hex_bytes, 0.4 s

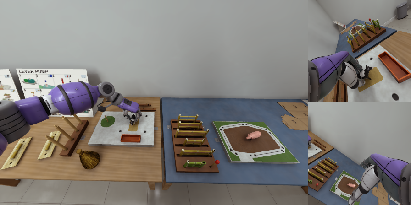R 401 78 118, 0 100 0, 0 0 100, 96, tips 15 -12 123, 21 106 124, 4 106 125, -13 107 122. L -118 480 354, 0 100 0, -100 0 -2, 17, tips 15 -28 124, 24 -59 126, 6 -61 125, -11 -43 56. Base. Head 0 45. Camera 549, 0 70 71, 100 0 0

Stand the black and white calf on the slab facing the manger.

8008008008008008000008008008008008008008008008008008008008067FE829800800800D3D7F38A682280F79F81980A7C0811800800800800800800800800
